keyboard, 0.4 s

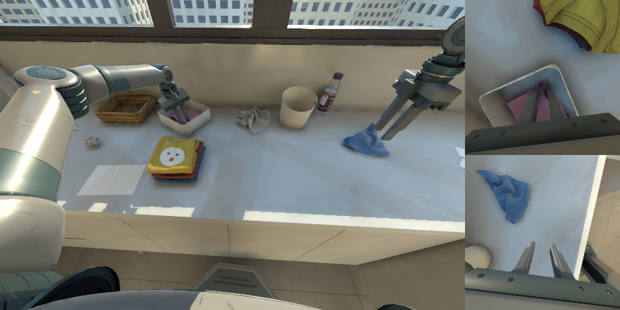R 490 323 396, 0 100 0, -10 0 -100, 40. L -249 497 686, 14 98 11, -77 18 -61, 22. Base. Head 6 48. Camera 526, 0 74 67, 100 0 0

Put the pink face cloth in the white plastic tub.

L> a5 f1 s4 i3 l4 x8
